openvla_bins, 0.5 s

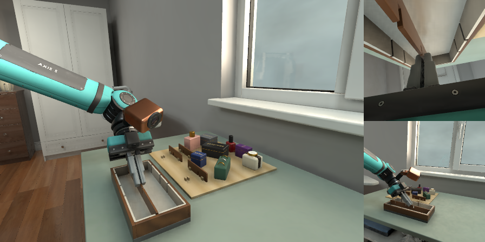R -102 143 477, 35 81 -47, 89 -13 44, 3. Camera 297, -3 -97 -23

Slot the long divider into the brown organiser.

128 132 129 128 128 128 0
